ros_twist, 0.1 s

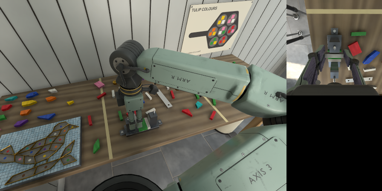R 515 -75 82, 0 0 -100, 100 0 0, 49. Base. Camera 234 -24 487, 67 -21 -71, -30 -95 0

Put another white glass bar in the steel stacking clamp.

twist: {linear: {x: -0.002, y: 0.000, z: -0.111}, angular: {x: 0.00, y: 0.00, z: 0.00}}
gripper: {position: 0.043}
cmd_vel: {linear: {x: 0.000, y: 0.000}, angular: {z: 0.00}}
